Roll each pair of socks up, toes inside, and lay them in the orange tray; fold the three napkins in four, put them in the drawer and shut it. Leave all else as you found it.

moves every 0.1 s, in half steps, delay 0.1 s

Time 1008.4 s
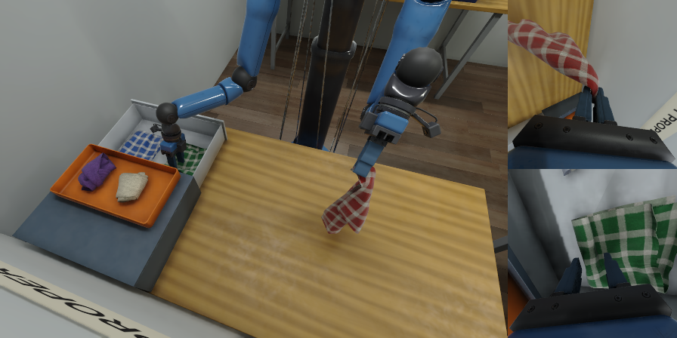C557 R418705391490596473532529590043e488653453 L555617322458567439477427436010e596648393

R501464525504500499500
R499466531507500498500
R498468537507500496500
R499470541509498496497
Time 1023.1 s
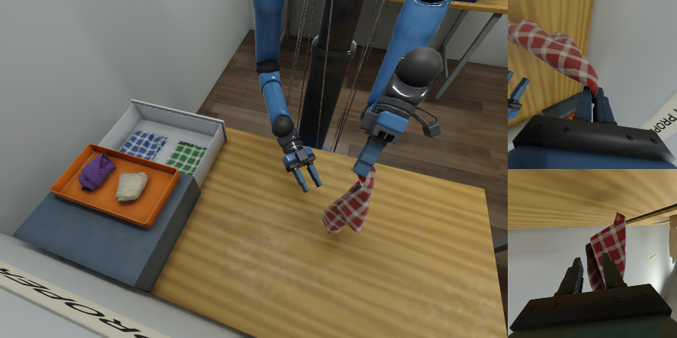C557 R543678345539529413591500541037e511658475 L555617322458567439477427436010e596648393

R491478473499476498500
R491478473498476499500
R491478473498476499500
R492480477498478499500
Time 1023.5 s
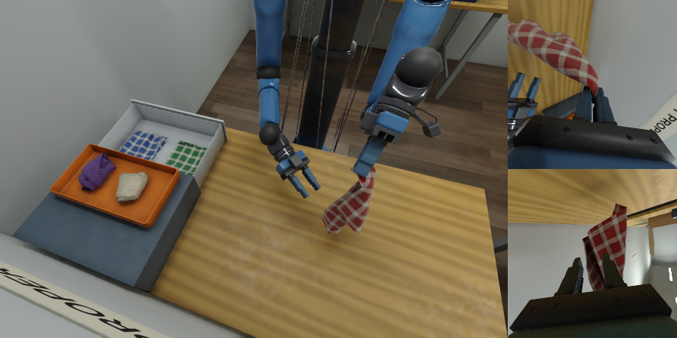C557 R541673338555527421582500557037e512658465 L555617322458567439477427436010e596648393

R493482481498482499500
R496488486500488500500
R498494491500494500500
R499496496500496500500
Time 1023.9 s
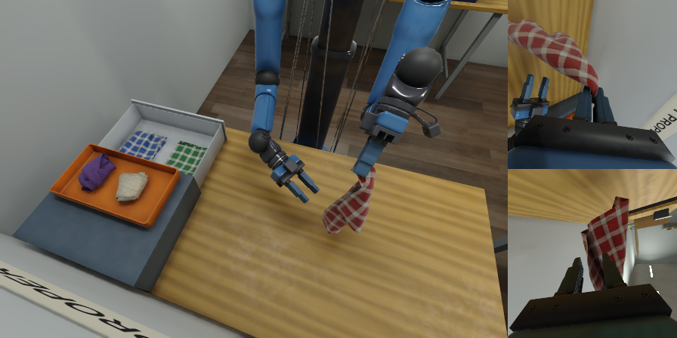C557 R540670334566526429573500568037e510657455 L555617322458567439477427436010e596648393

R500498500
hold
hold
R502502499500502500500
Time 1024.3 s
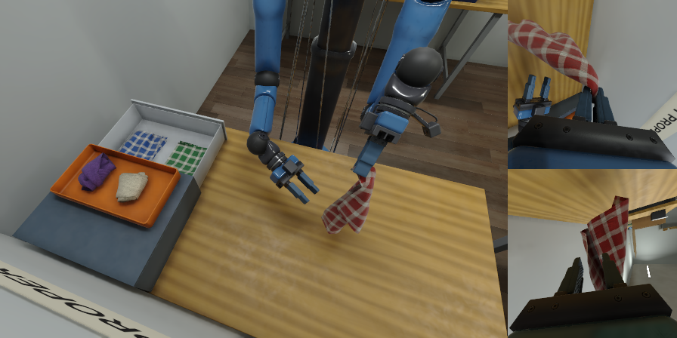C557 R540669333567526430572500569037e510657454 L555617322458567439477427436010e596648393

R504506495500506500497
R505510489500510500500
R507512483498512499500
R510516480498516499500
